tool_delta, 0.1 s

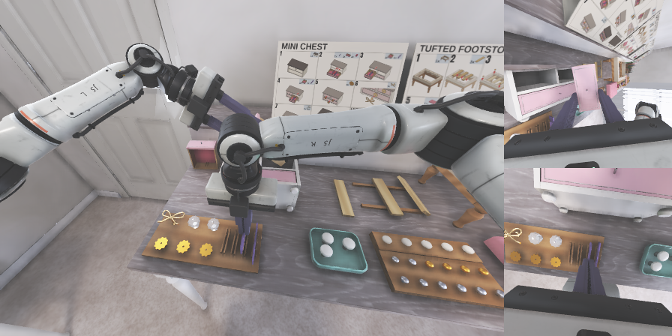R -19 392 211, 0 100 1, 99 1 -14, 3. L 0 224 388, 82 57 -1, 57 -82 0, 49. Base. Head 0 42. Camera 489, 0 67 74, 100 0 0

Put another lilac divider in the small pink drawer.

R503501463503499508498 L500500500500500500490 B500500500
